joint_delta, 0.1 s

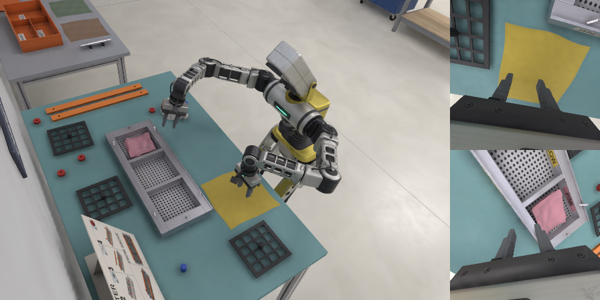R joints 98 41 -82 80 82 -90 -31, 575 -235 152, 31 0 -95, 89 -34 29, 39. L joints 105 48 -94 97 -79 96 -130, 460 224 122, 0 0 -100, 1 -100 0, 50. Torso joints 350. Base. Camera 1080 845 1267, -43 -54 -73, -84 54 9

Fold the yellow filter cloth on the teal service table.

R505504499571510471623503 L495481500468497499487500 B500500500
